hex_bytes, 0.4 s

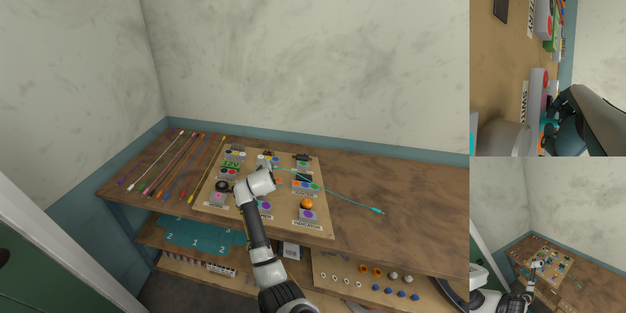R 163 531 547, 65 66 36, -44 -5 89, 0, tips 15 37 105, 18 59 109, 7 45 63, -10 43 56, -22 42 51. Base. Head -16 34. Camera 560, 1 61 79, 100 -2 0

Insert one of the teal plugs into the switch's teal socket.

7D08127D7800800800FFF800800800800800800800800800800800800800800800800800800800800
